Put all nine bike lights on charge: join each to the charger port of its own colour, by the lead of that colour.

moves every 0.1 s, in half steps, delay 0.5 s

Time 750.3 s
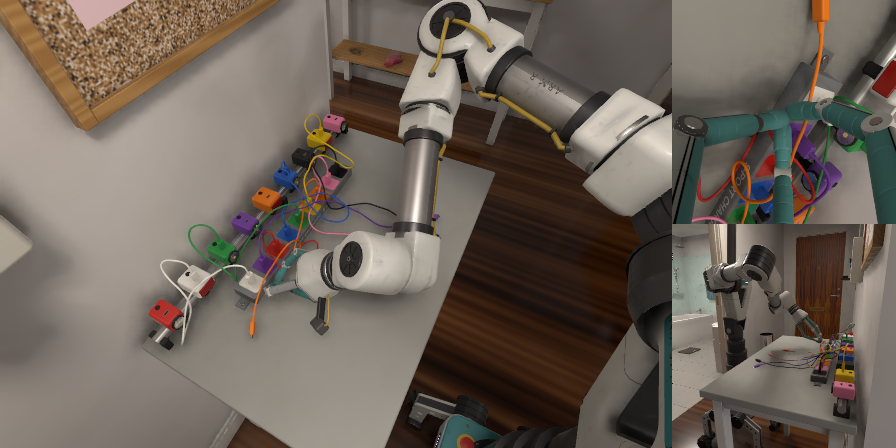C552 R466658338441574532435433536000t500498699i508503700m492503701e544568390

Rt500501500i493498498m507497498
hold
Rm506497497
Rt500501499i493498497
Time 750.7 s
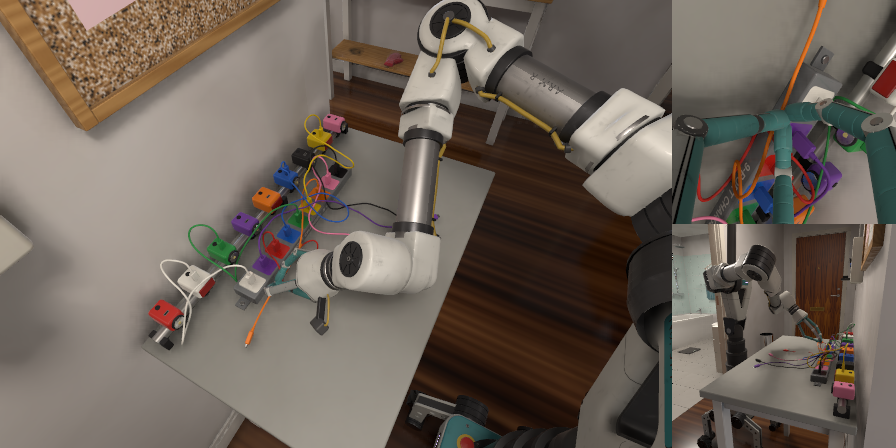C552 R466658338441574532435433536000t500500698i507503700m493503700e544568390

R501494496i494499497m506498497
R505486491498502502500t500495499i498501498m502500498e512516510
R508476487494504503500t500486501i506506500m494505500e518526516
R510472484484510504500t500481501i510508500m490507500e527530520
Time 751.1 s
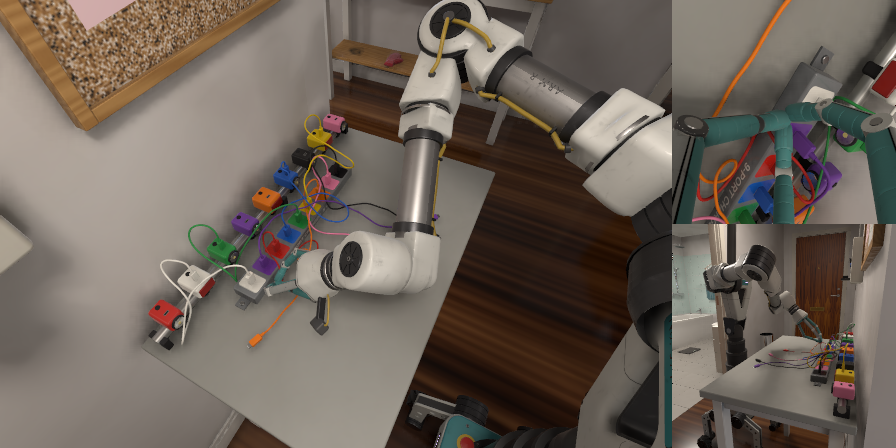C552 R466658338441574532435433536000t500499699i508503700m493504701e544568390

R508472485475516508500t500487501e534522523
R504474483469522509500e534518523
R502478484465524509500i501500500e533516521
R499482482463524509500e533518519
